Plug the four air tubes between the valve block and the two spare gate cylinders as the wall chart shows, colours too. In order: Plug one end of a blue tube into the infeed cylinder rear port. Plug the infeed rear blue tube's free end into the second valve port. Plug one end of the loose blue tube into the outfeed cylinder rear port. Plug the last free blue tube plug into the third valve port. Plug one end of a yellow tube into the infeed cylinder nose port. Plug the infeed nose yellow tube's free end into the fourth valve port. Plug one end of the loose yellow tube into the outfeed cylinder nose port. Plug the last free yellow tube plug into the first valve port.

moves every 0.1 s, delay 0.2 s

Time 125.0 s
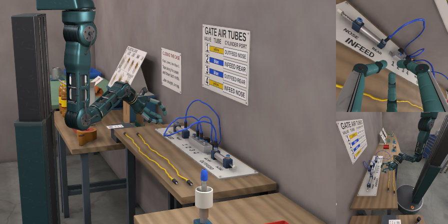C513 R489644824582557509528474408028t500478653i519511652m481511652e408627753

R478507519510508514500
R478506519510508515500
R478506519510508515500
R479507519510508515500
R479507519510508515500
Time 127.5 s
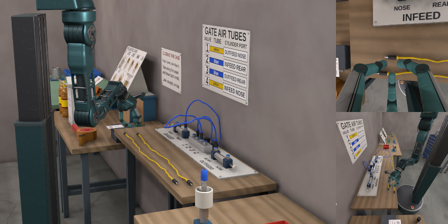C513 R457659854526594522485527405028t500478653i519511652m481511652e415627764

R513514508489500513500
R511514507489500512500
R507516504491500510500
R503517502494500507500
R501515501497500504500
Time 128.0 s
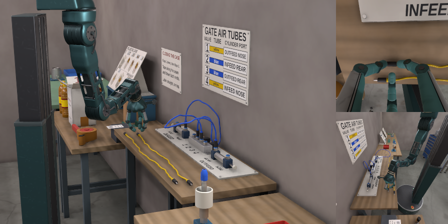C513 R462666857505600504482505402028t500478653i519511652m481511652e424624779

R500512500
hold
R500502499
Rt500499500
hold
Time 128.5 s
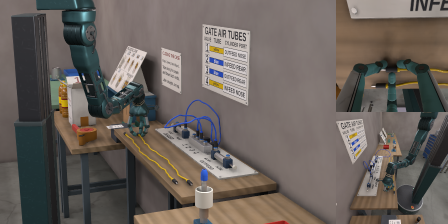C513 R463672857500600500481500402027t500478653i519511652m481511652e427623783

Rt500503500i498499500m502499500
R500502500t500505500i496498500m504498500
hold
Rt500505500i496498500m504498500
Rt500505500i496498500m504498500
Rt500500499i496498500m499500500
Rt500501499i499500499m501499499
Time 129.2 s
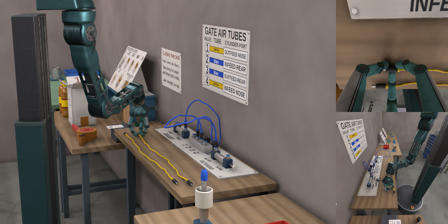C513 R463672857500600501481501402020t500482653i516509652m484510652e427623783

Rt500514492i483490489m518489489
Rt500528484i469482475m533481475
Rt500534476i461477462m542476461
Rt500527480i467481467
Rt500523482i468482468m542476462
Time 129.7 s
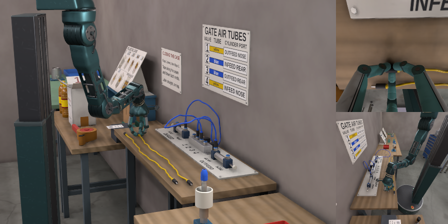C513 R463672857500600500481500402006t500493648i507504648m484509652e427623783

hold
hold
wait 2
R500489500499500499500
R501477500499499497500
R504476502498495493500
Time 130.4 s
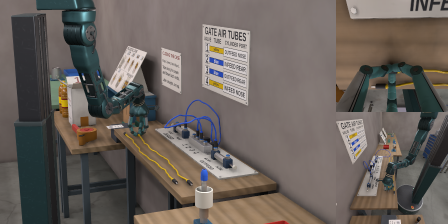C513 R463672857499600500481500402005t500494647i506504648m484509652e427623783

R507484502495492490500
R509490503493490487500
R509493503493489486500
R509495503493488486500
R509495502494489486500
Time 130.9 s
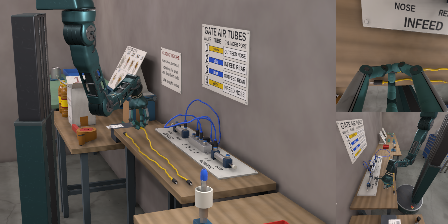C513 R466663858516599493493495400005t500494647i506504648m484509652e427622786

R509494502494489485500
R510495502494489485500
R510495503493489486500
R510495503493489486500
R509495503493489486500
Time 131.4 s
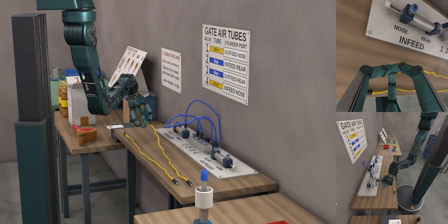C513 R472660859542590488510483402005t500494647i506504648m484509652e425621789

R509495502494489486500
R509495502494488485500
R510495501493488485500
R510496502493489486500
R510496502493489486500
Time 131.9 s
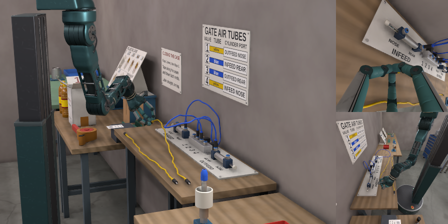C513 R477657860566575489522467408005t500494647i506504648m484509652e423621789

R510496502494489486500
R510495502494489486500
R510495501494489486500
R509496501493489485500
R510496501493488485500
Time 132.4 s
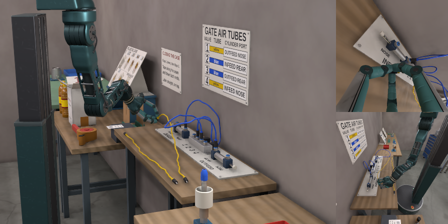C513 R483654861583555496529450418005t500494647i506504648m484509652e421622787

R510495502493488486500
R511496501494489486500
R511496501494489486500
R511496501493489485500
R510496501493489485500
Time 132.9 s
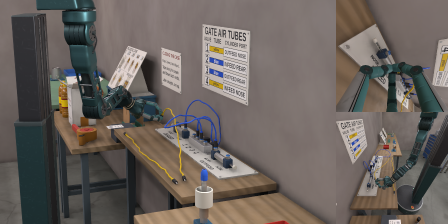C513 R489652862594532509529433431005t500494647i506504648m484509652e420624783

R510496501494489486500
R511495501494489486500
R510496501494490487500
R509496501494491488500
R508497501495492491500
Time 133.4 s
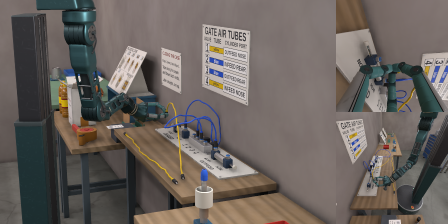C513 R494649863596510525522419445005t500494647i506504648m484509652e420625778

R506498500497494493500
R503499500498497496500
hold
hold
hold
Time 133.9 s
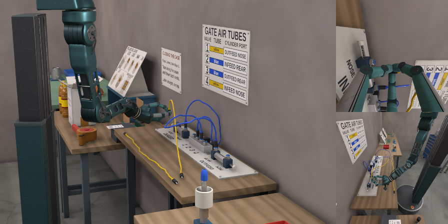C513 R497647864594500535517413453005t500494647i506504648m484509652e420625776

hold
hold
hold
hold
R505500502
R510501504
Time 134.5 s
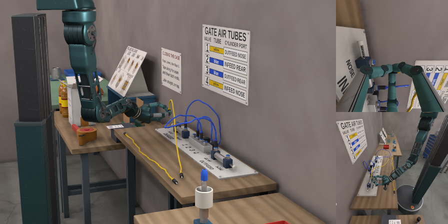C513 R497647864594500534517413453005t500494647i506504648m484509652e420625776

R514503506
R516504506
R517505507499500500500
R515507506
R510509504
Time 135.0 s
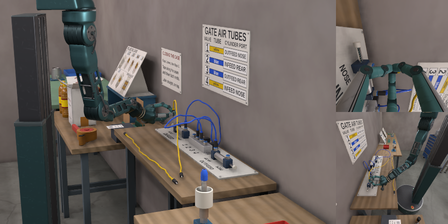C513 R503648866594500534517413453005t500494647i506504648m484509652e422624779

R505511502
R501511501
R500509500
R500506500
R500505500
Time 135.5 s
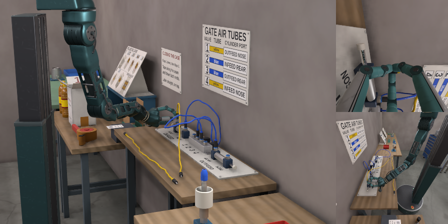C513 R507653868594500534517413453005t500494647i506504648m484509652e425623783

hold
hold
hold
R500506499499500501500
R500509498499501502500
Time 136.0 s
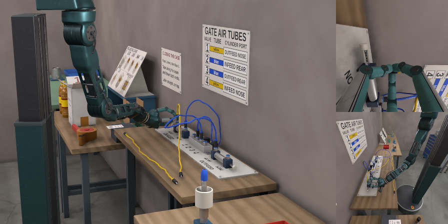C513 R507654868594500534517413453004t500494647i506504648m484509652e426623784

R501512497498501502500
R501512496498501502500
R500515495498501503500
R500517494
R500518494497501503500
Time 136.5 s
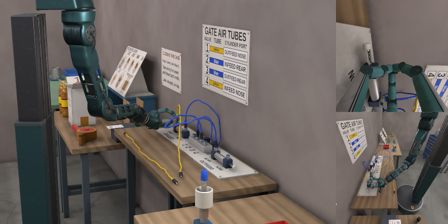C513 R507656868594501534517413454004t500495647i506503648m483510652e426622784

R501518493497501503500
R500519492497502504500
R501520492
hold
hold
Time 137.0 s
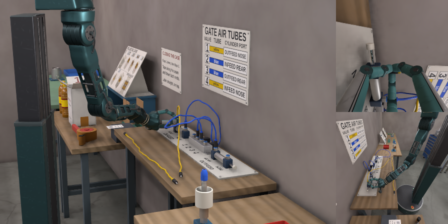C513 R507657868594501534517412455004t500495647i506503648m483510652e427622785

R500512495500501502500
R500505498501500500500
R500500500501499500500
R500497500
R500496500
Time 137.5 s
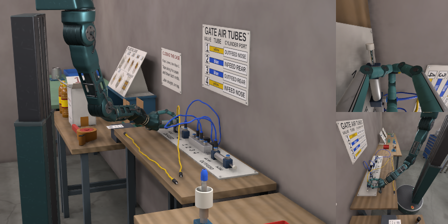C513 R507657868594500534516413454004t500495647i506503648m483510652e426622785

hold
R501500500
R501504499
hold
hold
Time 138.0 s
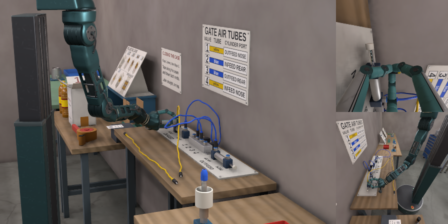C513 R507657868594500534517413454004t500495647i506503648m483510652e426623784

R500504499500501500500t500522483i470483469m542476462
R499504499t500514490i478487480m534480474
Rt500497501i497498497m515491492
R498502498t500485505i512507504m499500500
R496500498t500483505i513508504m497502500
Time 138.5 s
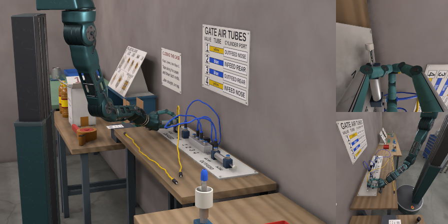C513 R507657868594499534516413453004t500494647i506503648m483510652e426622785

R493498497t500483505i513508504
R485496494t500488504
R479494488499500500500t500497501i503502501
R479490476494499499500t500502500
R485485465490499498500i499500500
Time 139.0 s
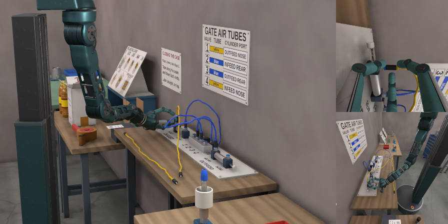C513 R502656866594500534517413454031t500474653i520511652m480511652e424623782

R494483456486499497500
R501484452483500497500m501500500
R504485451481500498500
R505486451481499499500
R505487452482499499500
